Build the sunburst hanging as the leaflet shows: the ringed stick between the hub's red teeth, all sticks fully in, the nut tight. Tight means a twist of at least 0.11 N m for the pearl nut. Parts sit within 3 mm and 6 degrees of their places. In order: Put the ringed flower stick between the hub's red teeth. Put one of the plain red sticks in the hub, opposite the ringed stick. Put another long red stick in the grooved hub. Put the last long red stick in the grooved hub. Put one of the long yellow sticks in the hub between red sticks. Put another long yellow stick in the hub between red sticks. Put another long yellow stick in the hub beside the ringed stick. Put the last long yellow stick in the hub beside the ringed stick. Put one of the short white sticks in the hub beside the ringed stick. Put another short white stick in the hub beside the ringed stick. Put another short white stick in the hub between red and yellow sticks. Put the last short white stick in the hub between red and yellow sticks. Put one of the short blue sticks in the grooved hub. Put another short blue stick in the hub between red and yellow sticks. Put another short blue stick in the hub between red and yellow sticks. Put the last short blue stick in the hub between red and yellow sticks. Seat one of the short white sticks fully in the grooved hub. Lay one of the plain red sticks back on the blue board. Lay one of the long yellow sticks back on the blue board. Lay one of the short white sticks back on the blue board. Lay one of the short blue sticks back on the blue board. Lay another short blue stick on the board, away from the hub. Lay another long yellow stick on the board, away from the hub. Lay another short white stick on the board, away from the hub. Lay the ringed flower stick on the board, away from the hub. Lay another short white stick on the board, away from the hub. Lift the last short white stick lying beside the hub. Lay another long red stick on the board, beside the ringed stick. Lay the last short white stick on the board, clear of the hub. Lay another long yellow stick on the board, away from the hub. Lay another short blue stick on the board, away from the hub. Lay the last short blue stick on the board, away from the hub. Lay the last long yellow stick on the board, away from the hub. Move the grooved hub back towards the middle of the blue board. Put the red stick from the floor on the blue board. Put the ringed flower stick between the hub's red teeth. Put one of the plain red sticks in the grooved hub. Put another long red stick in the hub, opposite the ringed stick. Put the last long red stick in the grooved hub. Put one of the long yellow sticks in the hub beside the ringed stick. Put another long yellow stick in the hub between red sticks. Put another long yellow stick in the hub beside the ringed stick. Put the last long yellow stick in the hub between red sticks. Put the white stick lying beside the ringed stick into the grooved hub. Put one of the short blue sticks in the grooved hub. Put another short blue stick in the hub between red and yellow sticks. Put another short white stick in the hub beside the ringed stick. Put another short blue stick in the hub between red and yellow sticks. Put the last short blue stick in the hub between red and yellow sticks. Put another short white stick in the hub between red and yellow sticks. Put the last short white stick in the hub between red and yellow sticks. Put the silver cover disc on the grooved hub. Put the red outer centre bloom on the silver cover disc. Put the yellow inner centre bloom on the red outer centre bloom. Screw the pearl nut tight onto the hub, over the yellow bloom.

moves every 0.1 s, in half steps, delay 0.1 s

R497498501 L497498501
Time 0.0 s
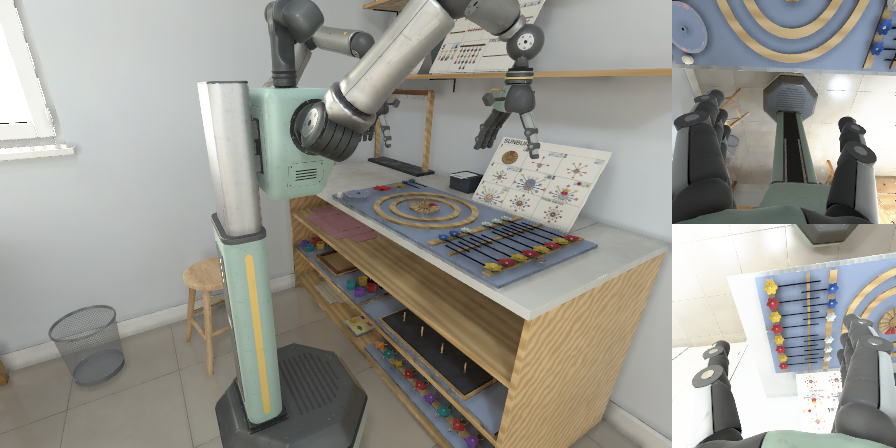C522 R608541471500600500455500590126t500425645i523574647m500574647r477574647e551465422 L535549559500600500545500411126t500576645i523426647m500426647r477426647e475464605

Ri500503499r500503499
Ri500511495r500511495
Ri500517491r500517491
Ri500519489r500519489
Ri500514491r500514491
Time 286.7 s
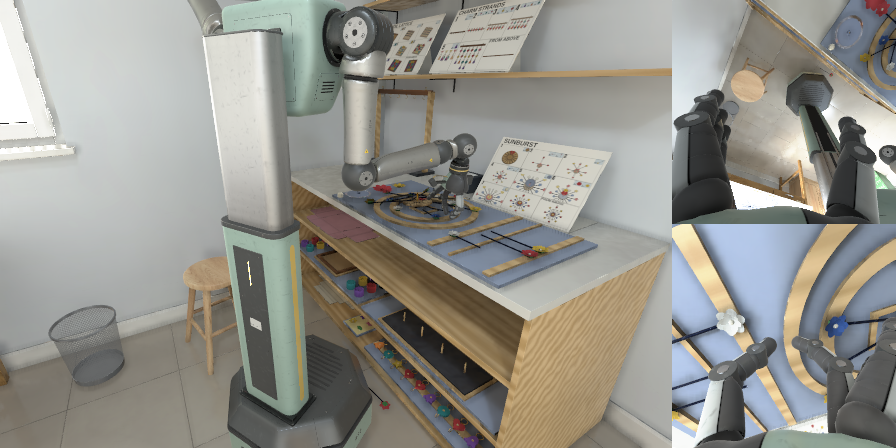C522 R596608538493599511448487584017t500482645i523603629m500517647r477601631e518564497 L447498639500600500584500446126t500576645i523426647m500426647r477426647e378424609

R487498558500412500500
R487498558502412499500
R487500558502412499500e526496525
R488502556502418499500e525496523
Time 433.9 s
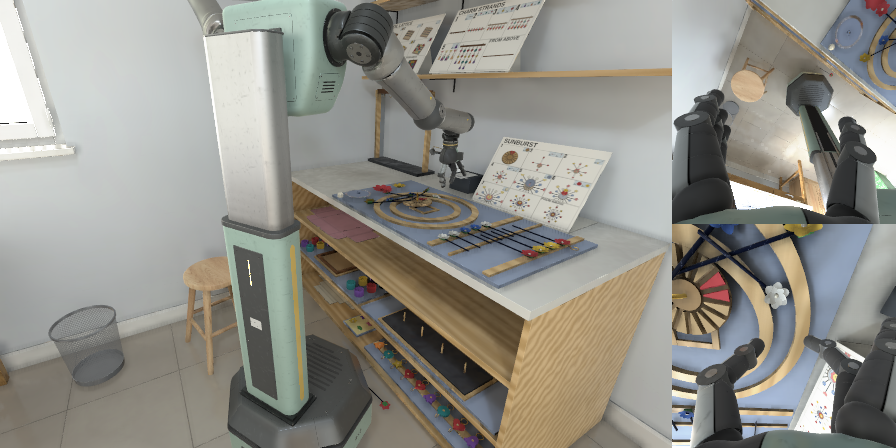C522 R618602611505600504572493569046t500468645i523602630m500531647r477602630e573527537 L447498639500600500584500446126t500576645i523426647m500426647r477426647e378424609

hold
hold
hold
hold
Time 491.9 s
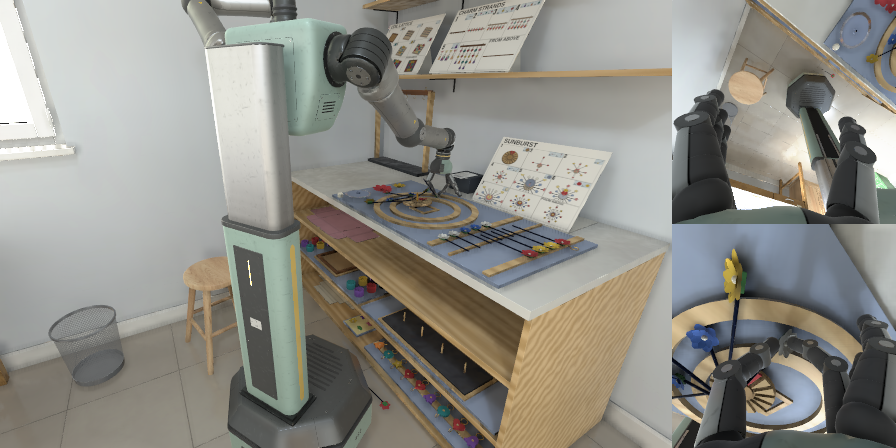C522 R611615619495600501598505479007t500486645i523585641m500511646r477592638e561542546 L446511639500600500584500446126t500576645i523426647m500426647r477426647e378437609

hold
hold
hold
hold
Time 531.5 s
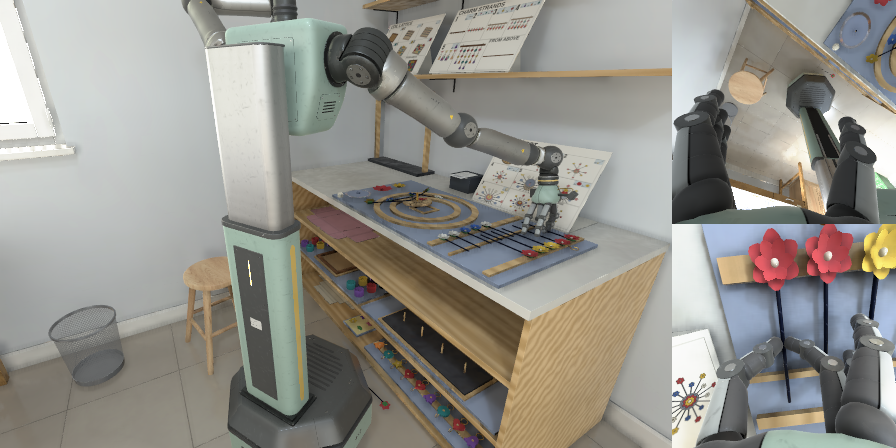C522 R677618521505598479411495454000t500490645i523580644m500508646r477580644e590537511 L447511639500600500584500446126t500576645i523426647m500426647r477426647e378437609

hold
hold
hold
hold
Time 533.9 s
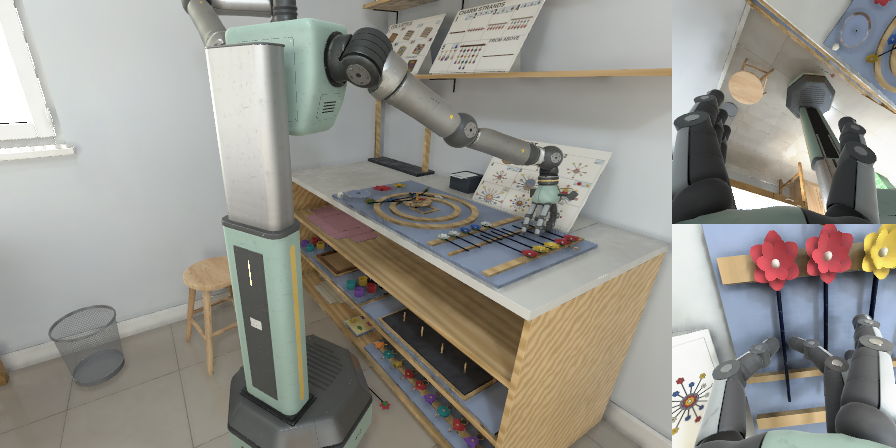C522 R677618521505598479411495454019t500481645i523590639m500517647r477589639e590537511 L447511639500600500584500446126t500576645i523426647m500426647r477426647e378437609

Rt500488500i500511491m500512500r500511492
Ri500507494r500506495
Ri500508493r500505496
hold
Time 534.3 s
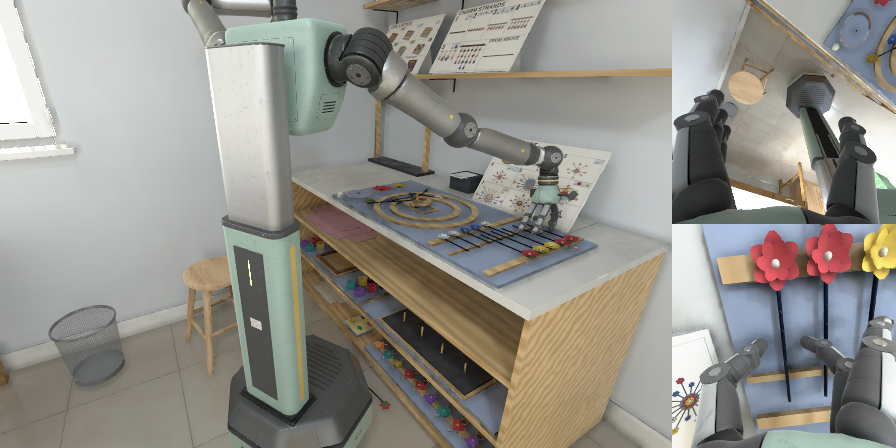C522 R677618521505598479411495454041t500470645i523599633m500529647r477600632e590537511 L447511639500600500584500446126t500576645i523426647m500426647r477426647e378437609

Ri500504496
Ri500503497
R496490497i500503497r500501499
R496480497
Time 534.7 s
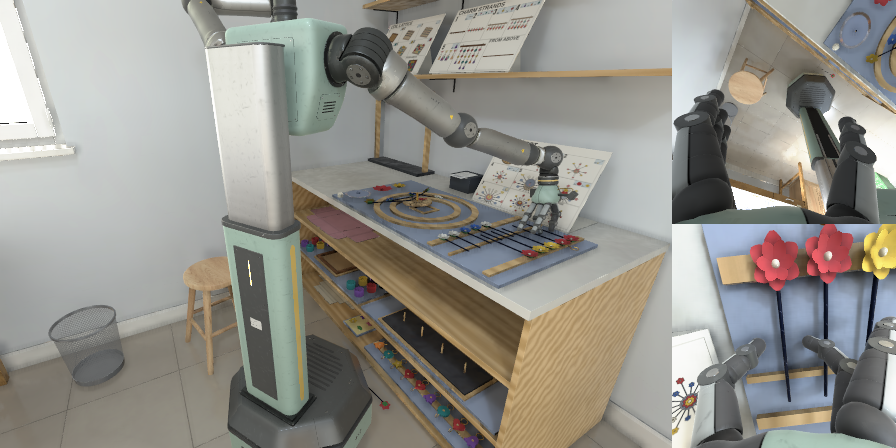C522 R677618521505598479411495454042t500469645i523600632m500529647r477602630e590537511 L447511639500600500584500446126t500576645i523426647m500426647r477426647e378437609

R496470500e498500505
R494462501500498500500
R493460504500492500500
R489466505498484501500
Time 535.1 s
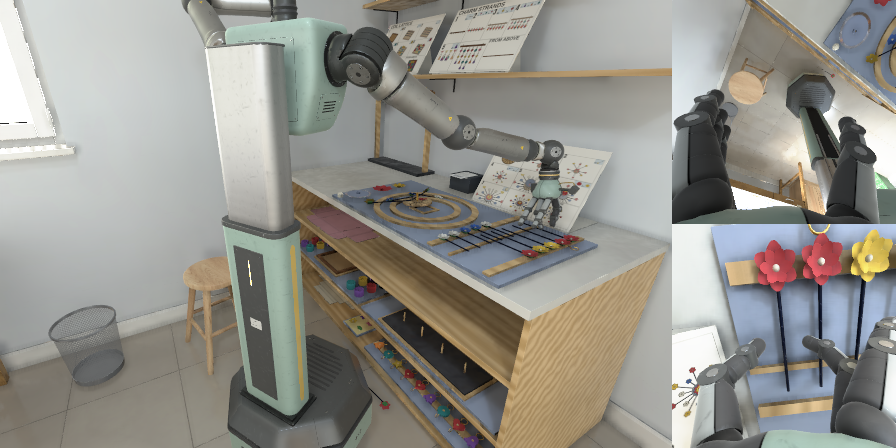C522 R676611522506598480413495451043t500469645i523600631m500529647r477603629e588540510 L447511639500600500584500446126t500576645i523426647m500426647r477426647e378437609

R484476513501478502500
R480488517501470502500
R475494522501462502500
R473496525503456501500
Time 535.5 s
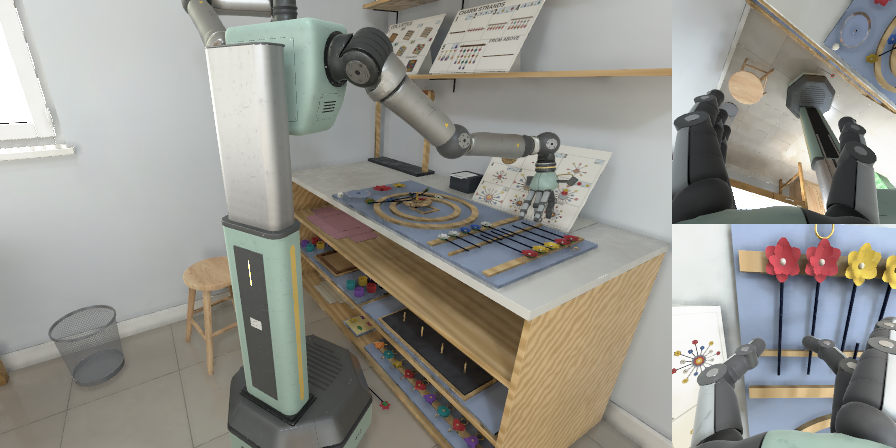C522 R672608526509598482426494433043t500469645i523600631m500529647r477603629e583547507 L447511639500600500584500446126t500576645i523426647m500426647r477426647e378437609

R470498529503448501500
R465500533501440502500
R461498538502432504500
R456498545502424504500
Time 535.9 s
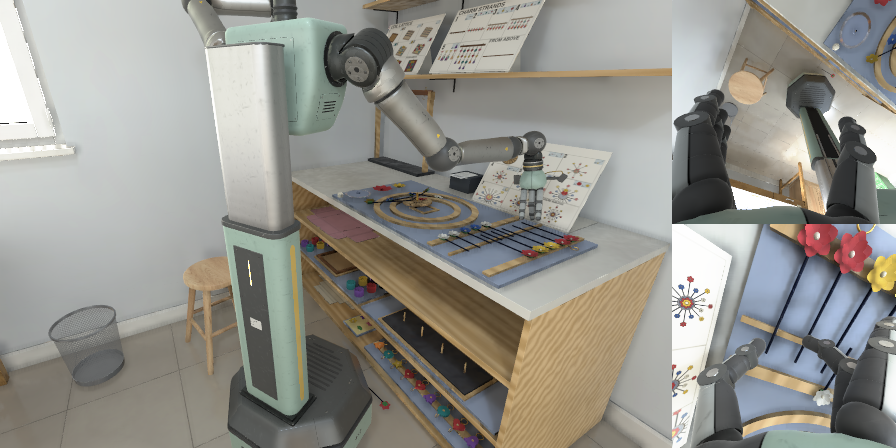C522 R666608533515598487457494410043t500469645i523600631m500529647r477603629e574556504 L447511639500600500584500446126t500576645i523426647m500426647r477426647e378437609

R453498549502416504500
R450500552502412504500
R450500552502410504500
R451498554500408504500
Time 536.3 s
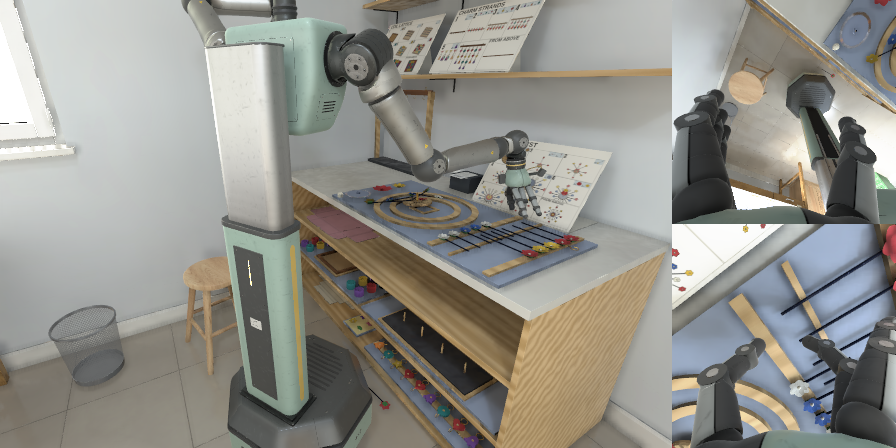C522 R655608546517599500529495404043t500469645i523600631m500529647r477603629e564563506 L447511639500600500584500446126t500576645i523426647m500426647r477426647e378437609

R450498555500406504500
R448498556500406504500
R450498555499406503500
R452498556499406503500
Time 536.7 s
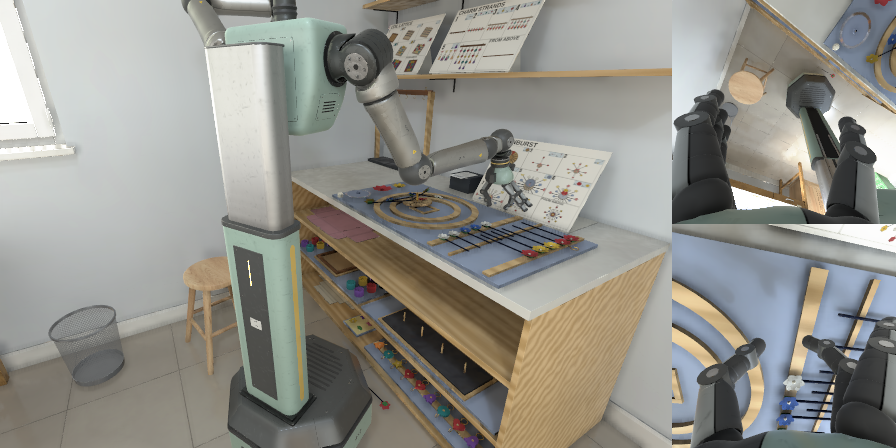C522 R645607557512599508580495440043t500469645i523600631m500529647r477603629e557565512 L447511639500600500584500446126t500576645i523426647m500426647r477426647e378437609

R450498557497406504500
R450498557496408502500
R450500557498408501500
R450498557498408501500e500482545
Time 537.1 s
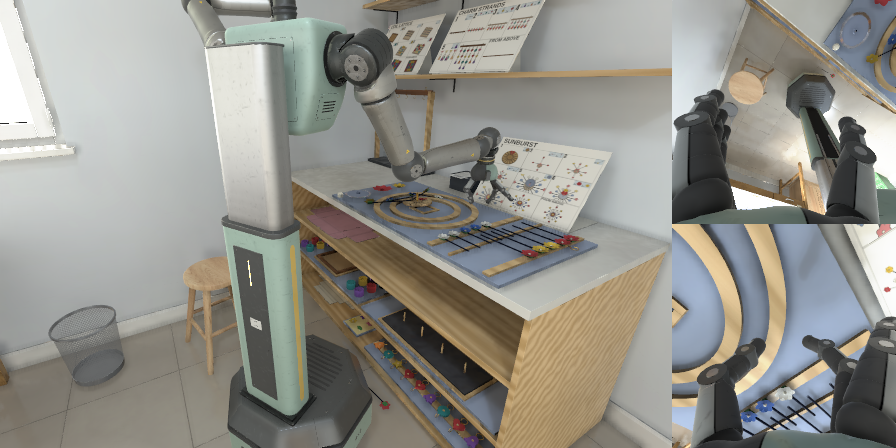C522 R634607570505599511600495507043t500469645i523600631m500529647r477603629e554563520 L447511639500600500584500446126t500576645i523426647m500426647r477426647e378437609

R449498558498406501500
R450498557498406501500
R450498557499406498500
R449498558499406498500
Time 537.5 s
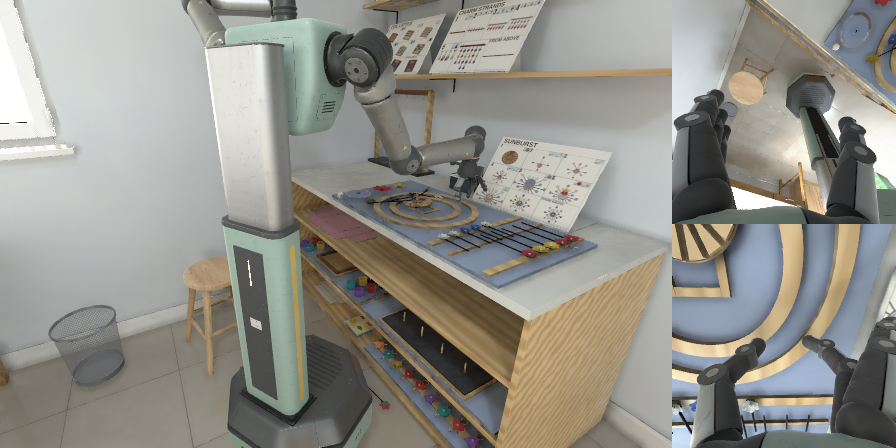C522 R622607584497600509563495577043t500469645i523600631m500529647r477603629e554559529 L447511639500600500584500446126t500576645i523426647m500426647r477426647e378437609

R449498558499406498500
R449498558499408498500
R448498556501408497500
R448498556502406499500
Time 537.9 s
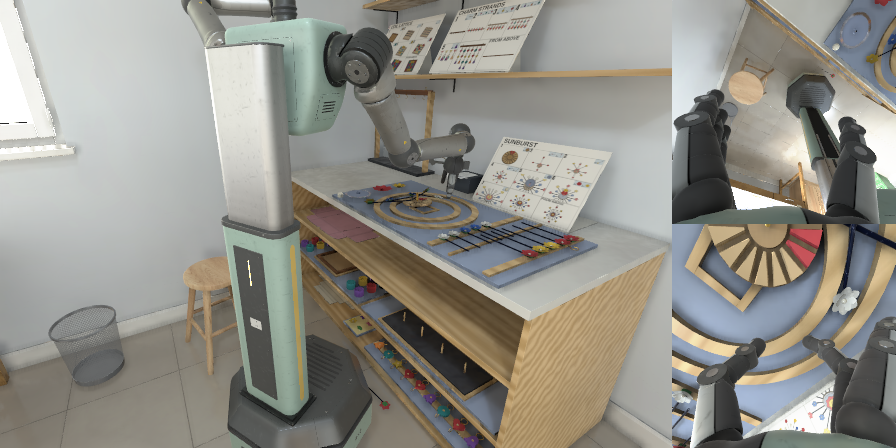C522 R611607597495600504497495600043t500469645i523600631m500529647r477603629e555555536 L447511639500600500584500446126t500576645i523426647m500426647r477426647e378437609

R448498556502408499500
R450496555504408498500
R452496551504412498500
R454496551504416498500
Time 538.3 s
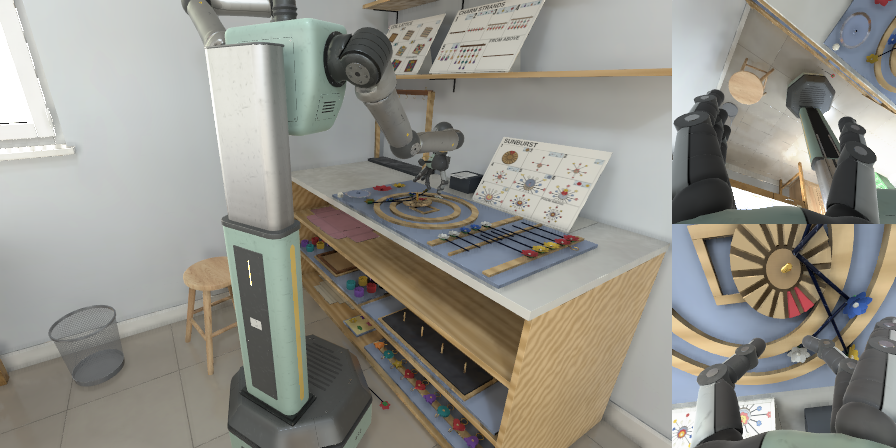C522 R601607609495600502439496579043t500469645i523600631m500529647r477603629e558548543 L446511639500600500584500446126t500576645i523426647m500426647r477426647e378437609

R457498544502424499500
R462498540503430501500
R466498535503438501500
R470496529504446500500
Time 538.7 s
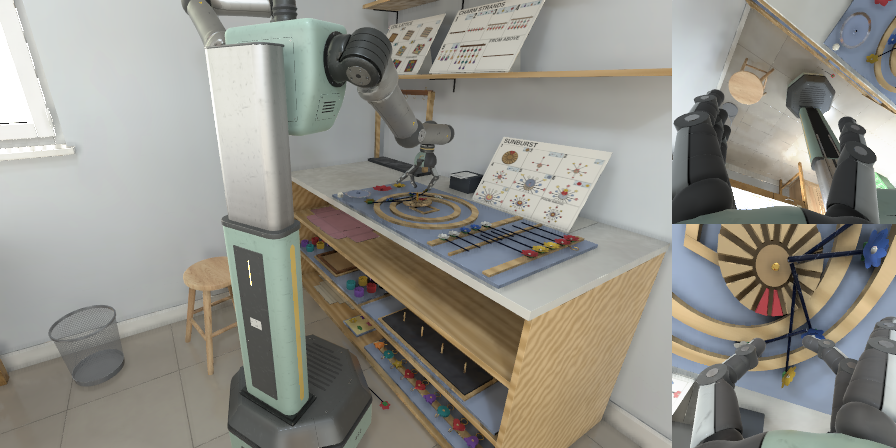C522 R591608620496600500404496528043t500469645i523600631m500529647r477603629e562540548 L446511639500600500584500446126t500576645i523426647m500426647r477426647e378437609

R474500524504454500500
R479508520503462501500
R483514515501470502500
R488516511503476501500
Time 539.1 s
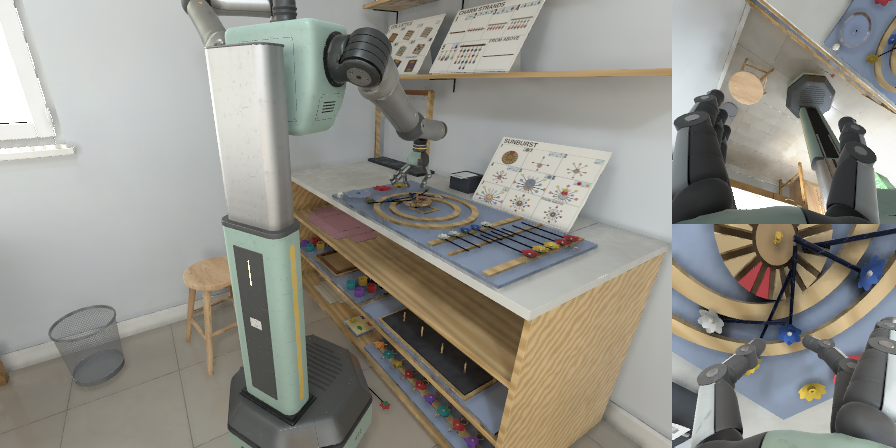C522 R586610625495600499400495498043t500469645i523600631m500529647r477603629e562536551 L446511639500600500584500446126t500576645i523426647m500426647r477426647e378437609

R492516506502484499500
R494512501500490500500
R496504500
hold
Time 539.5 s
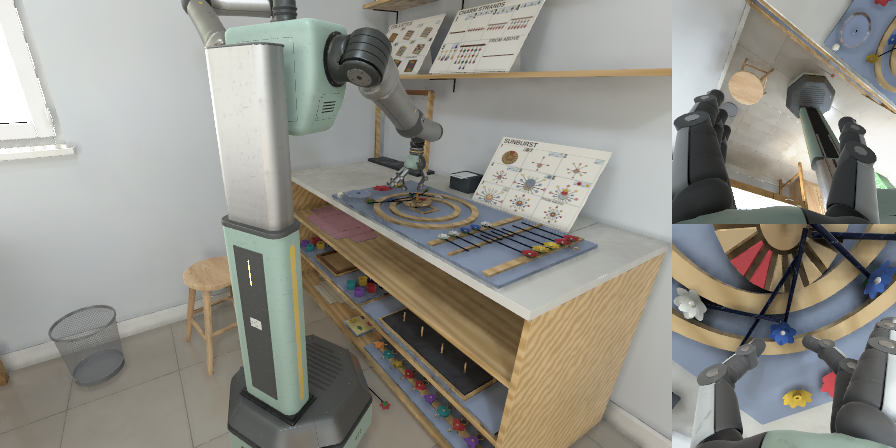C522 R585613627496600499401495489043t500469645i523600631m500529647r477603629e562535552 L446511639500600500584500446126t500576645i523426647m500426647r477426647e378437609

hold
R500498496
hold
hold
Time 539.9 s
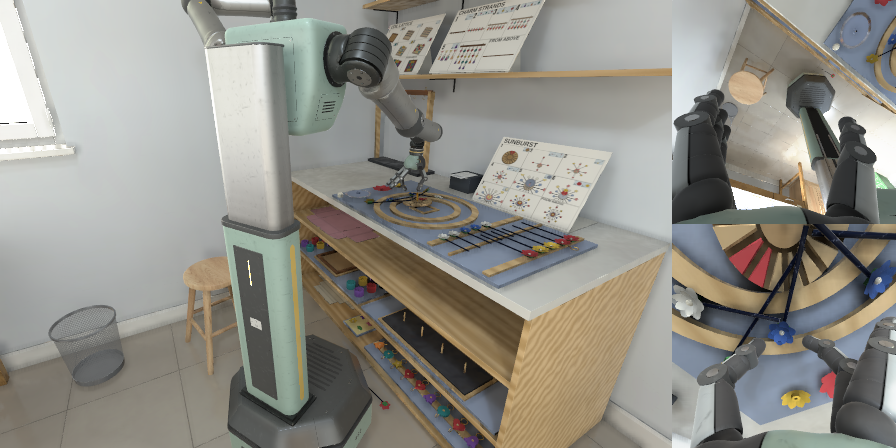C522 R585613627496600499401495489043t500469645i523600631m500529647r477603629e562535552 L446511639500600500584500446126t500576645i523426647m500426647r477426647e378437609

R502498495
hold
R502498495
hold
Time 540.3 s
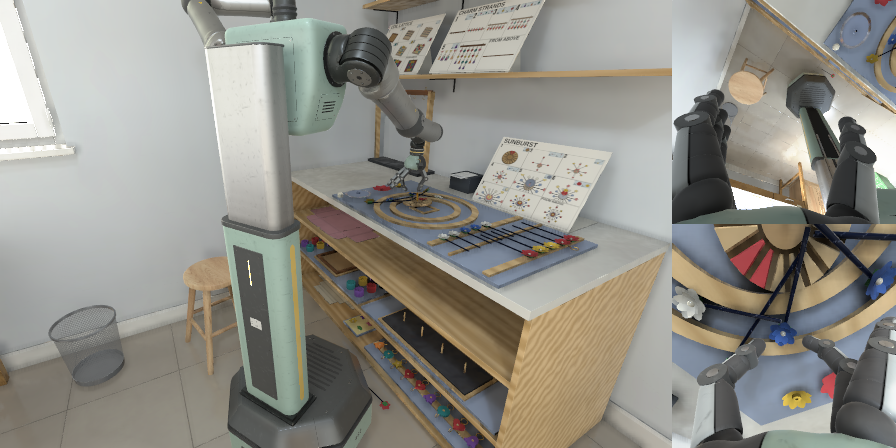C522 R585613626496600499401495489043t500469645i523600631m500529647r477603629e562535551 L446511639500600500584500446126t500576645i523426647m500426647r477426647e378437609

hold
hold
hold
hold
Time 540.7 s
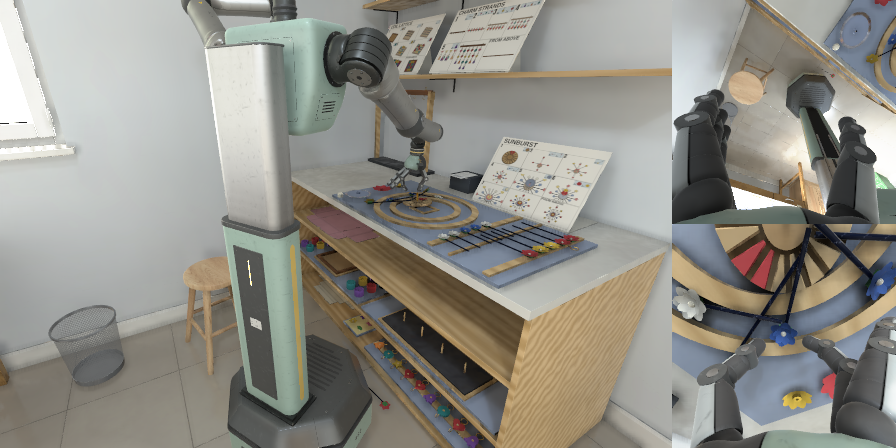C522 R585613626495600499401495489043t500469645i523600631m500529647r477603629e562535551 L446511639500600500584500446126t500576645i523426647m500426647r477426647e378437609

hold
hold
hold
hold
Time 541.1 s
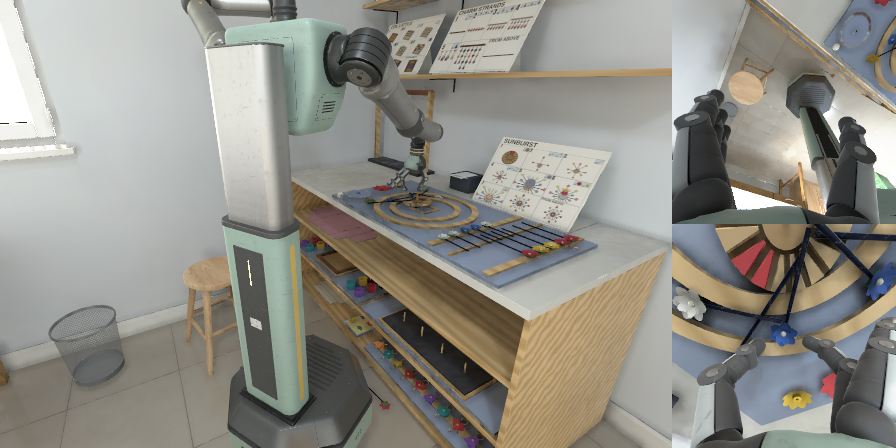C522 R585613626495600499401495489043t500469645i523600631m500529647r477603629e562535551 L446511639500600500584500446126t500576645i523426647m500426647r477426647e378437609

hold
hold
hold
hold
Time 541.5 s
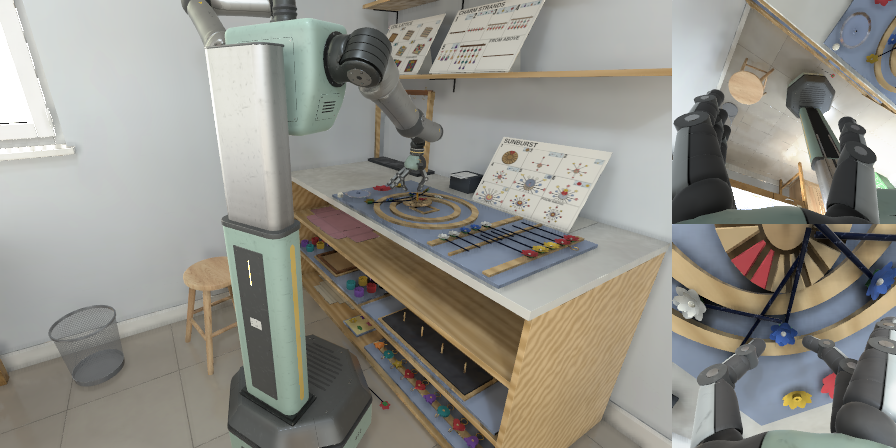C522 R585613626496600499401495489043t500469645i523600631m500529647r477603629e562535551 L446511639500600500584500446126t500576645i523426647m500426647r477426647e378437609

hold
hold
hold
hold
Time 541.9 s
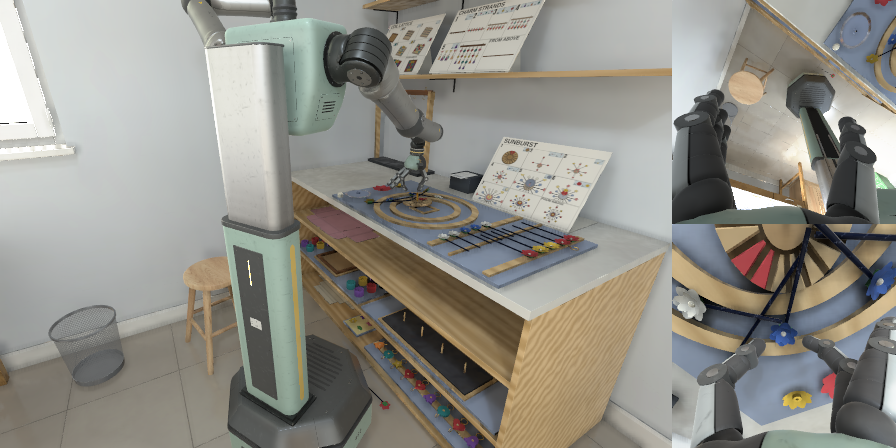C522 R585613626495600499401495489043t500469645i523600631m500529647r477603629e562535551 L446511639500600500584500446126t500576645i523426647m500426647r477426647e378437609

hold
R497506495
R497516495500502500500
R499520494
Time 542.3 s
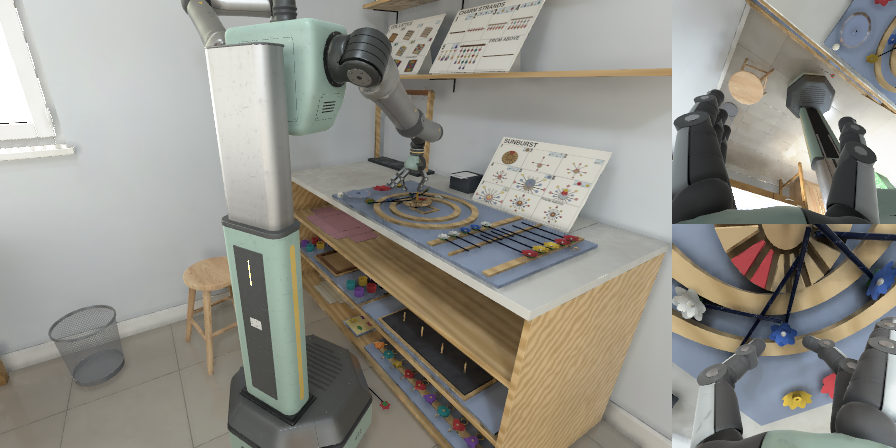C522 R585615626495600499401495490043t500469645i523600631m500529647r477603629e562536551 L446511639500600500584500446126t500576645i523426647m500426647r477426647e378437609

R500516496
R500512496
R498508496
hold
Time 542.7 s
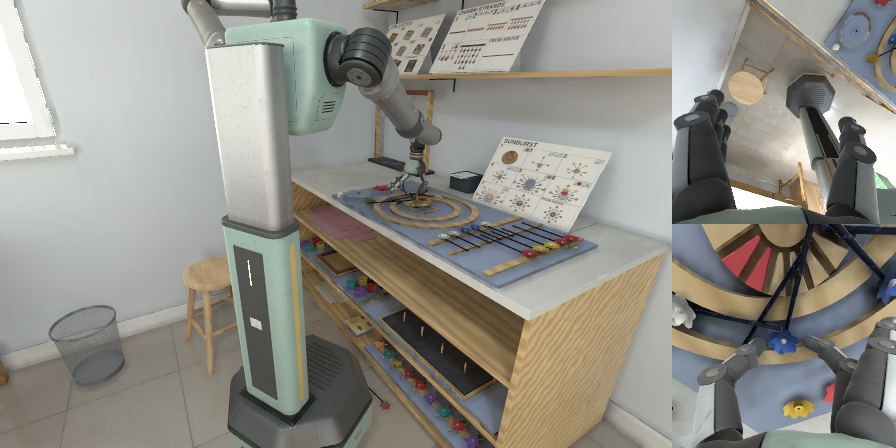C522 R585618626495600499401495490043t500469645i523600631m500529647r477603629e562536551 L446511639500600500584500446126t500576645i523426647m500426647r477426647e378437609

R498500496
hold
hold
hold
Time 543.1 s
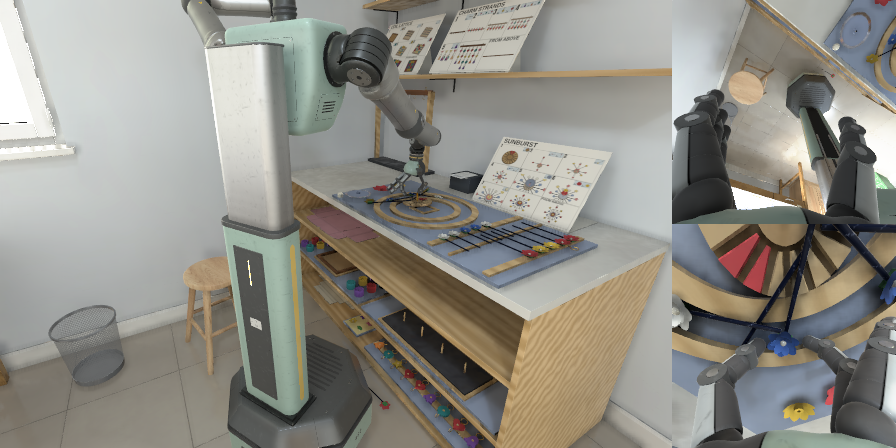C522 R585618626496600499401495490043t500469645i523600631m500529647r477603629e562536551 L446511639500600500584500446126t500576645i523426647m500426647r477426647e378437609

hold
hold
Rt500504500i500502498m500497500
Rt500505500m500495500
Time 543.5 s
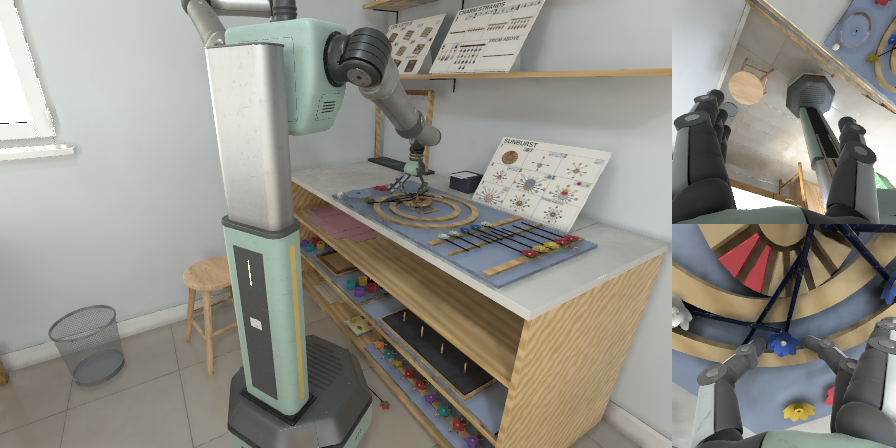C522 R585618626495600499401495490042t500469645i523600631m500529647r477603629e562536551 L446511639500600500584500446126t500576645i523426647m500426647r477426647e378437609

Rt500505500
Rt500505500m500495500
Rt500505500m500495500
Rt500505500m500495500
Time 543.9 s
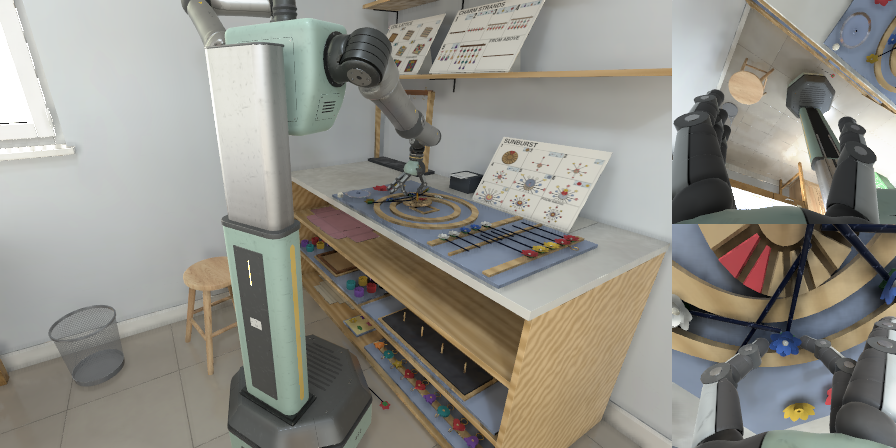C522 R585618626495600499401495490030t500475645i523600632m500523647r477603629e562536551 L446511639500600500584500446126t500576645i523426647m500426647r477426647e378437609

Rt500505500m500495500
Rt500505500m500495500
Rt500501499m500498499
Rt500504498i500501499m500493497r500497503
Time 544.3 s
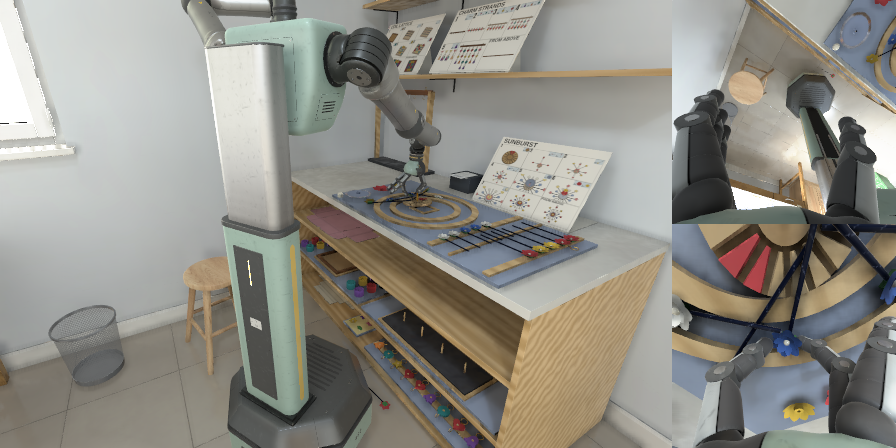C522 R585618626496600499401495490024t500478645i523600632m500520647r477603629e562536551 L446511639500600500584500446126t500576645i523426647m500426647r477426647e378437609

Ri500498501r500494505
Rt500505499i500497503m500493498r500494505
Ri500497502r500494505
Ri500499501m500495499r500494505
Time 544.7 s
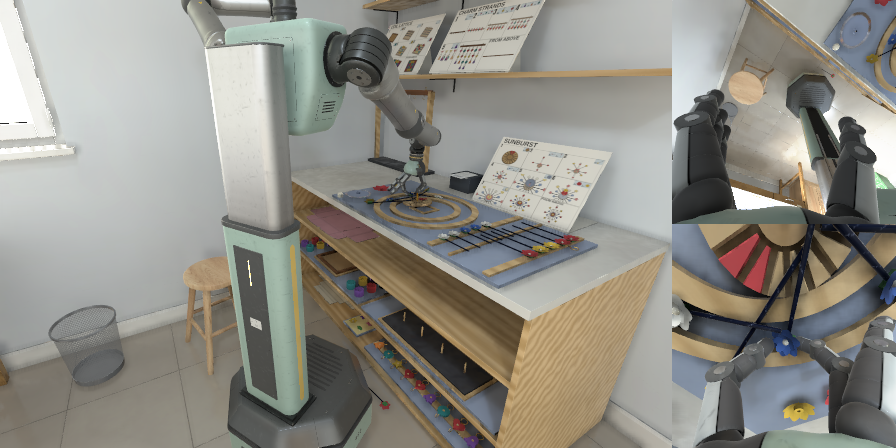C522 R585618626496600499401495490021t500479644i523595636m500519646r477597634e562536551 L446511639500600500584500446126t500576645i523426647m500426647r477426647e378437609

Ri500499501r500494504
Ri500497502r500498502
Ri500499501m500494499
Rt500503499r500498501
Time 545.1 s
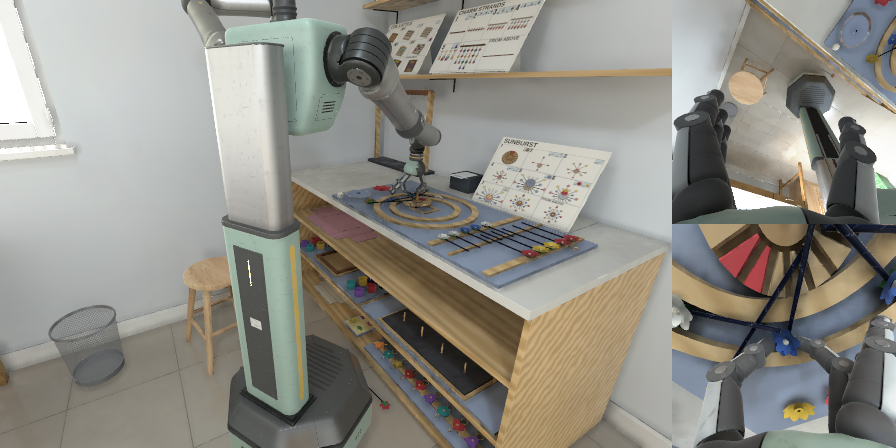C522 R585618626496600499401495490021t500480645i523593637m500519646r477592638e562536551 L446511639500600500584500446126t500576645i523426647m500426647r477426647e378437609

Ri500499501r500498501
Ri500499500
Rr500498501
Rr500497502
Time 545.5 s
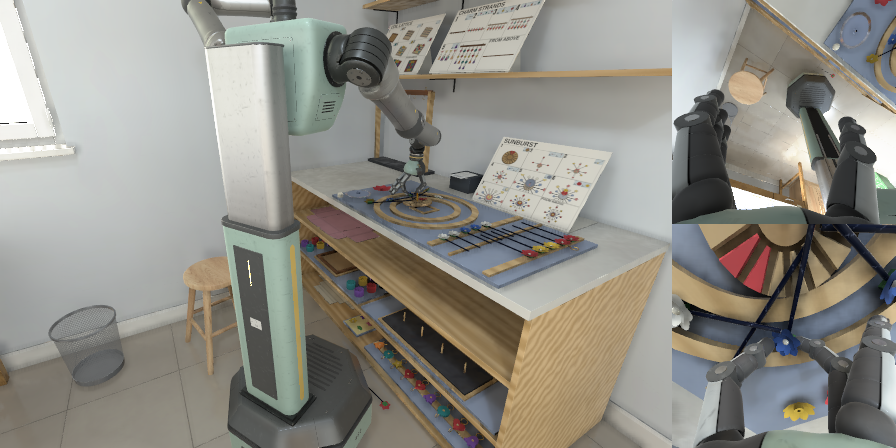C522 R585618626496600499401495490021t500479645i523591639m500519646r477590639e562536551 L446511639500600500584500446126t500576645i523426647m500426647r477426647e378437609

hold
hold
hold
hold
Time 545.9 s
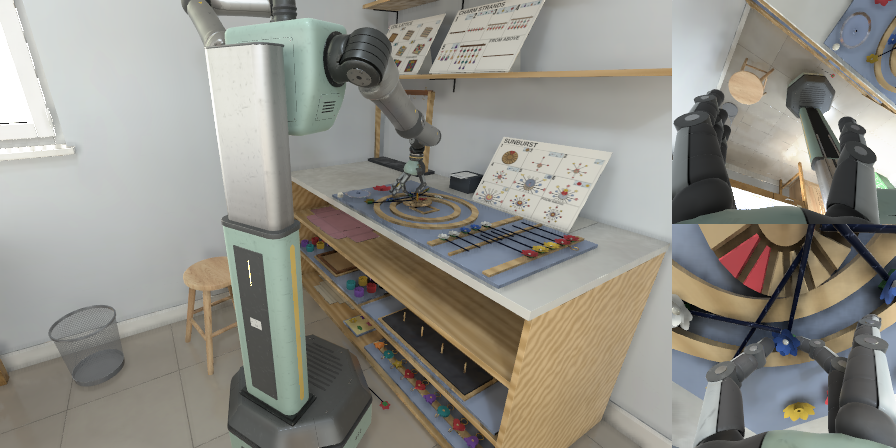C522 R585618626496600499401495490021t500479645i523588640m500519646r477588640e562536551 L446511639500600500584500446126t500576645i523426647m500426647r477426647e378437609

hold
hold
hold
hold
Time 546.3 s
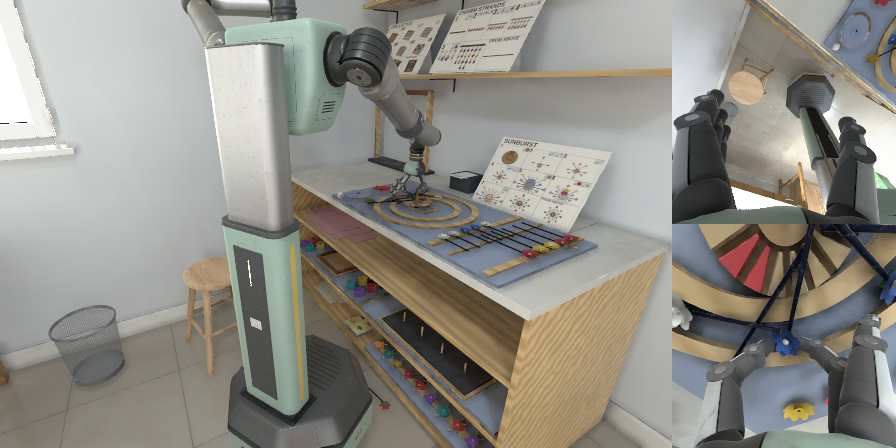C522 R585618626496600499401495490021t500479645i523588640m500519646r477588640e562536551 L446511639500600500584500446126t500576645i523426647m500426647r477426647e378437609

Rm500495498r500499500
Rt500502499i500503498m500497499
Rt500499500i500501500m500500501r500501500
Rm500501500r500501500
